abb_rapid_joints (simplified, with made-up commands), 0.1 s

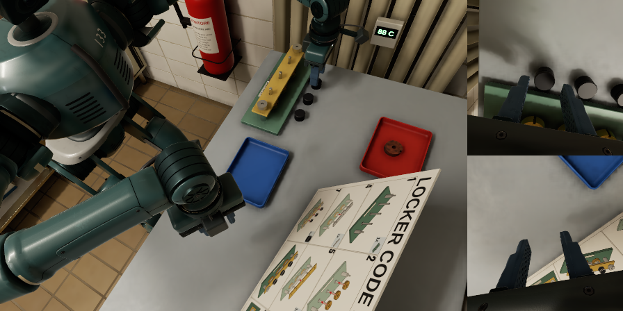R joints 112 35 -102 92 -72 90 93, 485 -154 135, 0 1 -100, 61 79 1, 38. L joints 94 55 -94 84 93 -90 -152, 514 338 44, -1 0 -100, -3 -100 0, 40. Torso joints 267. Base. Camera 650 -254 655, -33 39 -86, 89 44 -14
T_ROB_R: MoveAbsJ [112.0,34.9,-102.5,92.1,-72.1,89.5,93.1], v10, fine, tool0;
T_ROB_R: g_MoveTo 38.0;
T_ROB_L: MoveAbsJ [94.1,54.5,-94.3,84.2,93.0,-89.8,-152.3], v10, fine, tool0;
T_ROB_L: g_MoveTo 40.0;
Set_torso [267.2];
Set_base [0.0,0.0,0.0];

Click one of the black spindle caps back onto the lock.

T_ROB_R: MoveAbsJ [111.3,36.3,-103.0,92.5,-73.0,89.1,92.0], v150, fine, tool0;
T_ROB_L: MoveAbsJ [94.0,54.6,-94.3,84.2,93.0,-89.6,-152.1], v20, fine, tool0;
Set_base [0.0,0.1,0.0];
